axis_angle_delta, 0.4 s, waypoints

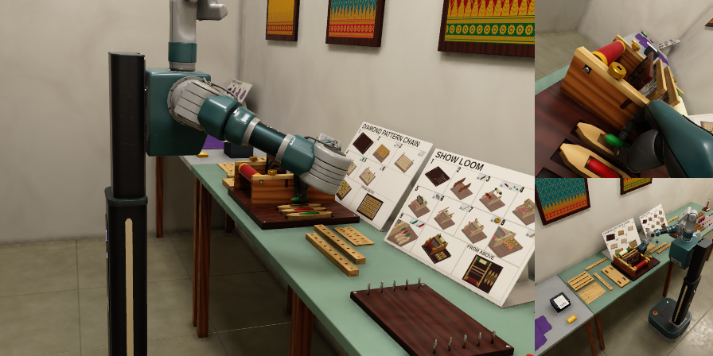R 442 51 864, 0 11 -99, 0 99 11, 1, tips 15 36 124, 16 59 125, 7 45 65, -10 42 58, -22 41 52. Base. Camera -245 -1470 1348, 34 91 -25, 94 -34 5

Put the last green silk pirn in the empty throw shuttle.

position: 0.1 0.1 -0.1; rotation: 0.54 0.54 -0.64 0.7; gripper: 0.0; thumb: 0.2 0.7 -0.2; index: 0.1 -0.6 -0.2; ring: 0.0 -0.1 0.0; little: 0.0 0.0 0.0
base: 0.0 0.0 0.0
